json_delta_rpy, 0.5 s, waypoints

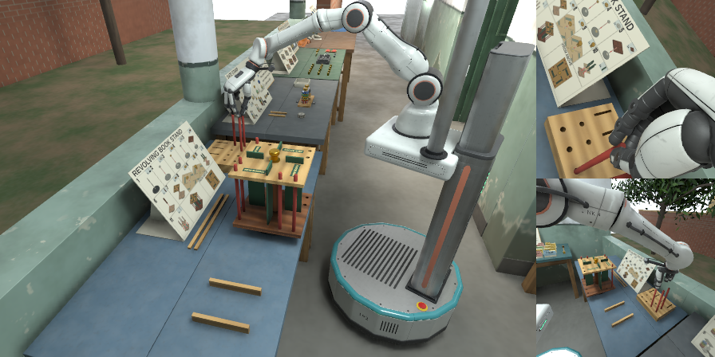R 744 296 245, 0 0 -100, 42 91 0, 0, tips 22 56 176, 34 77 178, 9 78 177, -14 57 89, -30 56 80. Base. Camera -262 1303 816, 54 -64 -55, -77 -63 -1

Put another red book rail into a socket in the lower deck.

{"arm": {"position": {"x": 0.0, "y": 0.0, "z": 20.0}, "rotation": {"roll": 0.0, "pitch": 0.0, "yaw": 0.1}, "thumb": {"thumb_x": 0.7, "thumb_y": 7.3, "thumb_z": -2.5}, "index": {"index_x": -1.1, "index_y": -4.4, "index_z": -1.8}, "middle": {"middle_x": -0.2, "middle_y": -3.6, "middle_z": -1.6}, "ring": {"ring_x": 0.2, "ring_y": 1.2, "ring_z": -7.3}, "little": {"little_x": -0.2, "little_y": 1.8, "little_z": -5.8}}, "base": {"forward": 0.1, "left": 0.1, "turn_left": 0.0}}
